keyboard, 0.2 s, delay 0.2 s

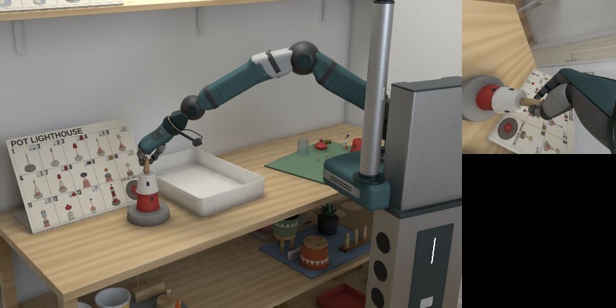R -264 638 1722, -32 83 46, -82 0 -57, 6, tips 15 31 124, 16 59 126, 6 45 63. Base. Camera 833, 0 33 94, 100 0 0

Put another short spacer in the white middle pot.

> z10 thumb 0 -4 0 index -1 6 0 middle 0 -1 5
